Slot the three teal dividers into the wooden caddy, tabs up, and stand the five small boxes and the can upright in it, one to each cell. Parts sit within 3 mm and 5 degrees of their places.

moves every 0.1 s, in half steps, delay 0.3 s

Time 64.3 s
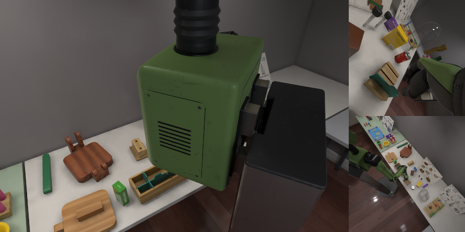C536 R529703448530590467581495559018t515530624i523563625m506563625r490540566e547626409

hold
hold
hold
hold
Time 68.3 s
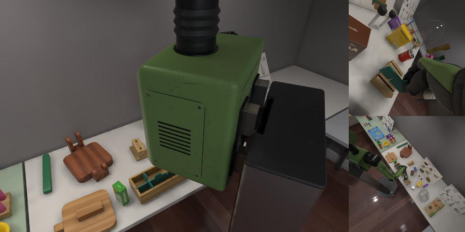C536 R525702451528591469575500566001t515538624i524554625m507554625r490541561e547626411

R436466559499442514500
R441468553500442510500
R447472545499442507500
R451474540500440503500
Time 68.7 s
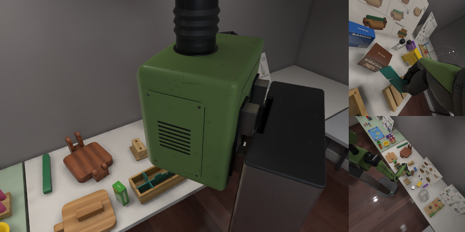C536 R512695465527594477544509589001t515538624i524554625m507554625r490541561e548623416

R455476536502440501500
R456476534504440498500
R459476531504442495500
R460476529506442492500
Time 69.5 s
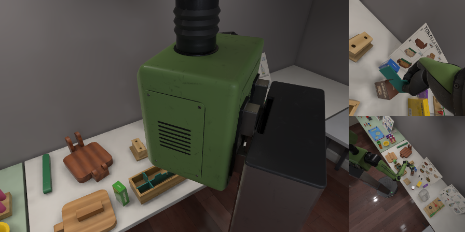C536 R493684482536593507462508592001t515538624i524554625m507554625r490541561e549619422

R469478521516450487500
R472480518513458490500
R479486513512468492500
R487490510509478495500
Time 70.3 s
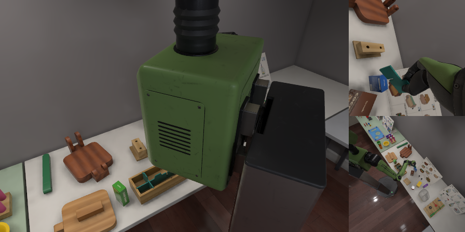C536 R481676492534583544416505554001t516538624i524554625m507554625r490542561e549617425

B501500504
B505500513
B511500527
R494500501 B518501543
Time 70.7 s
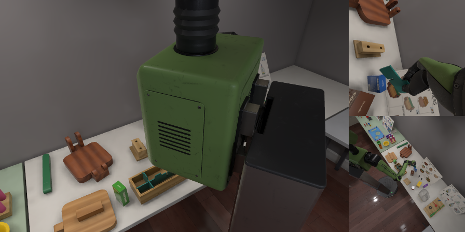C536 R481676492533583545415505553001t516538624i524554625m507554625r490542561e549617425

B524501559
R490502500 B528502571
B532503581
B534504588
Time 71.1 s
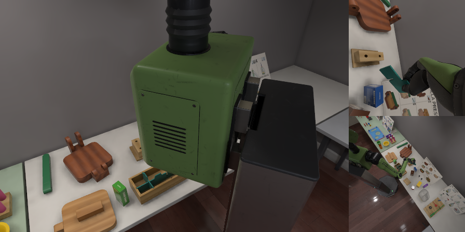C536 R461676491529583548411505546001t516538624i524554625m507554625r490542561e535617430

R497498497 B536504589
B536504588
B535504584
B533504578
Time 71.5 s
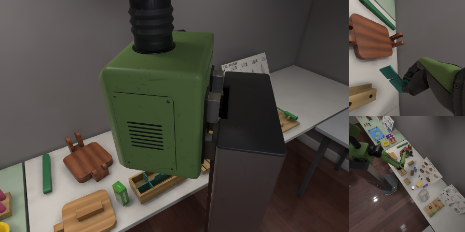C536 R415676480518583553403505525001t516538624i524554625m507554625r490542561e500617436

B530504569
R504498498 B525503557
R504498501 B520503544
R506498502 B513502528
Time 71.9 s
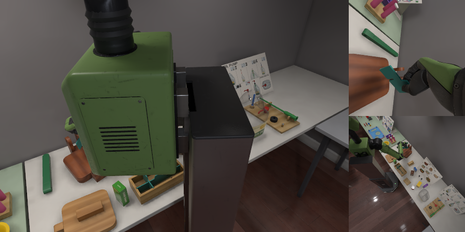C536 R373676460507583555400506504001t516538624i524554625m507554625r490542561e465617435

R506498502 B507502513
R507500504 B499502503
B492502501
R504498501 B484502504
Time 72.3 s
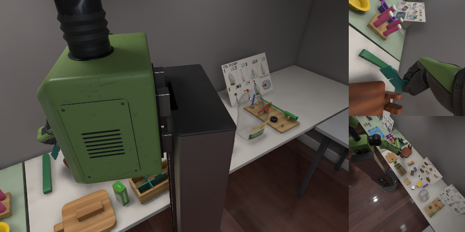C536 R356676448502583556400506495001t516538624i524554625m507554625r490542561e450617433

B476502508
B467502513
B460501518
Ri500499500m499498499 B454501521
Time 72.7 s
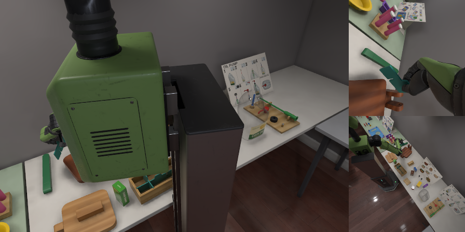C536 R362676449502583556400506495001t516538624i524554625m507554625r490542561e457617434

R501498498 B448500523
B442500525
B437499527
B433499527
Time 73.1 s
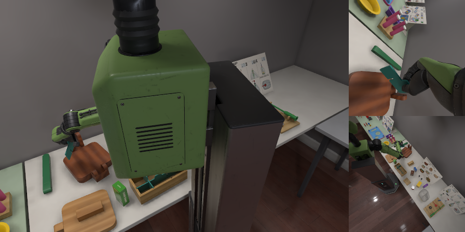C536 R377676448500583556401506491001t516538624i524555626m506554625r490542561e472617436

B430498528
B428498528
B426497528
B425497527
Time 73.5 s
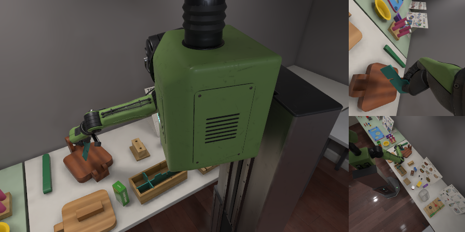C536 R397676446496583556401505485001t516538624i524555626m506554625r490542561e493617439

B425497526
B425497524
B427497524
B430497522
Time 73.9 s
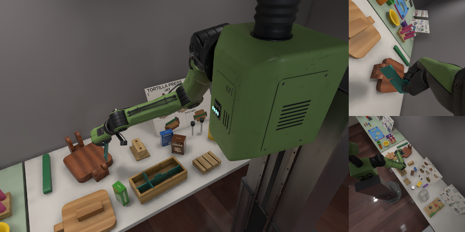C536 R420676444492583555403505478001t516538624i524555626m506554625r490542561e516617445

B434497519
R499502502 B438498516
B443498514
B449498513
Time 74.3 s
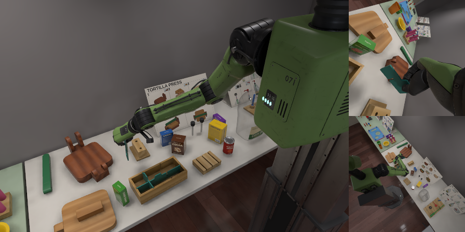C536 R443676445488583555404505471001t516538624i524555626m506554625r490542561e538617452

B456498511
B462499508
B469499506
B477499505
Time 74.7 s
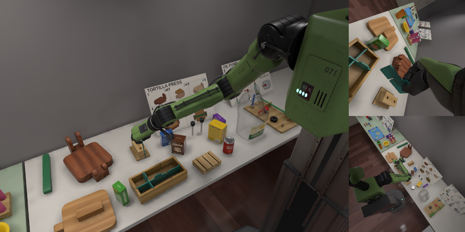C536 R460676447486583554406505467001t516538624i524555626m506554625r490542561e554617458

Rt500503499i499497499 B485499503
hold
hold
hold
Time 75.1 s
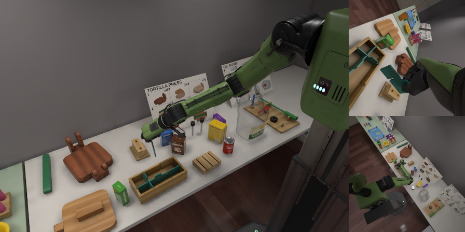C536 R468676449485583554406505466001t516538624i524555626m506554625r490542561e562617462

hold
hold
R503498500
hold
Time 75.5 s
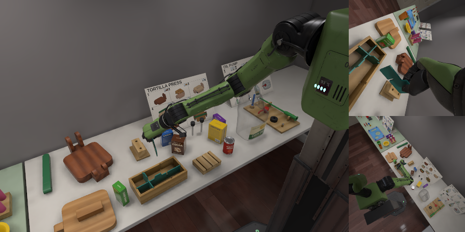C536 R468676449485583554406505466001t515538624i523555626m506554625r490542561e563617462

hold
hold
hold
hold
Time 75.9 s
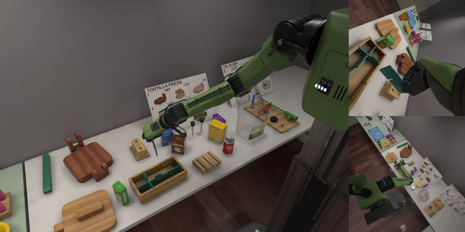C536 R468676449485583554406505466001t515538624i523555626m506554625r490542561e562617462

B500500500
hold
hold
B500500505
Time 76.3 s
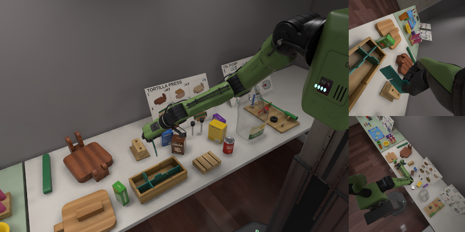C536 R468676449485583554406505465001t515538624i523555626m506554625r490542561e562617462

Rt499504498i500498499m500499499 B500500518
B500500532
R498500496 B500500536
B500500527
hold
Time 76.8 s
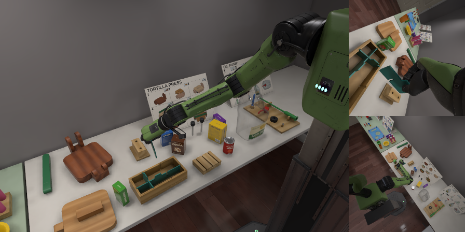C536 R465676442482583553408505461001t515538624i524554625m506554625r490542561e559617459

R502498504
hold
R502500501
hold
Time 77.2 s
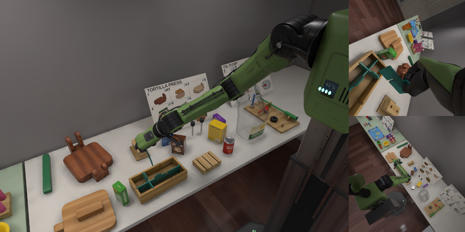C536 R462676434480583552410506457001t515538624i524554625m506554625r490542561e555617456

hold
hold
hold
hold
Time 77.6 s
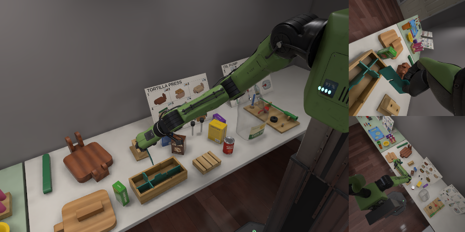C536 R462676435480583552410505457001t515538624i524554625m506554625r490542561e555617456

hold
Rt501503500
hold
hold
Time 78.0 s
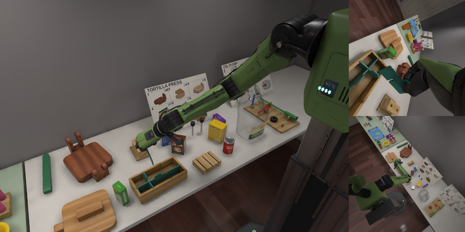C536 R462676435480583552410505457001t515538624i524554625m506554625r490542561e555617456

hold
B500500501
B500500510
B500500524
